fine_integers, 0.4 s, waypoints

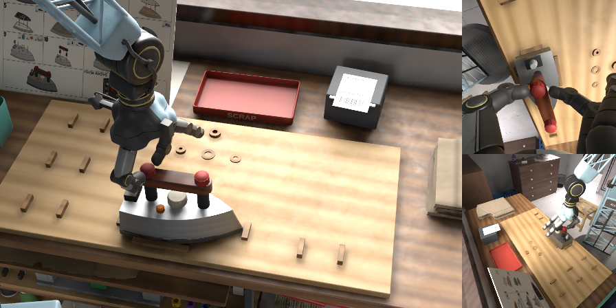R 513 -232 144, 2 -1 -100, 81 -58 3, 33, tips 0 -29 158, 30 121 159, 0 27 160, -30 122 159. Base. Camera -401 -324 1088, 71 -5 -71, -8 -100 -2
51318,-23165,14393,27750,14256,254,3296,0,-2947,15765,3034,12148,15950,0,2680,16012,-3034,12220,15897,0,0,0

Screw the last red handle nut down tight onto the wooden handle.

51323,-23166,14680,27749,14259,253,3249,0,-2900,15778,3034,12481,15683,0,2629,16016,-3034,12702,15535,-2,-2,-1
